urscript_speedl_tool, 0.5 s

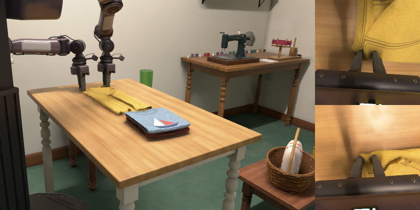R -251 415 1533, 0 100 -6, 59 -5 -81, 21. L -360 414 1454, 8 100 -2, 58 -6 -81, 21. Base. Camera 1211, 2 32 95, 100 -5 0

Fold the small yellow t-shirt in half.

speedl(in_tool([-0.001, 0.011, -0.001, 0.00, 0.00, 0.00]), a=5) # right
rq_move(235) # right
speedl(in_tool([0.001, 0.010, 0.000, 0.01, 0.01, -0.01]), a=5) # left
rq_move(233) # left
set_base([0.000, 0.000, 0.000])
